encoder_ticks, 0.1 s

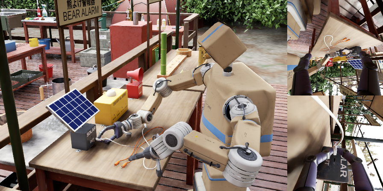R joints 71 28 -119 71 40 -5 81, 614 -95 55, 75 65 -7, 3 8 100, 3, tips 0 -11 145, 0 9 146. L joints 75 75 -60 114 -60 31 -27, 377 253 161, 16 -76 -63, 98 21 0, 126, tips 0 75 146, 0 -74 147. Torso joints 416. Base. Camera 416 1303 811, -1 -93 -35, -100 2 -1
2853,2366,694,2857,2498,1988,2968,3,0,-11,145,0,9,146,2900,2906,1371,3350,1368,2402,1741,126,0,75,146,0,-74,147,416,0,0,2048

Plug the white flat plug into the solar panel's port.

2846,2363,698,2845,2505,1993,2970,0,0,3,138,0,-14,133,2900,2906,1371,3350,1368,2402,1741,126,0,75,146,0,-74,147,416,0,0,2048
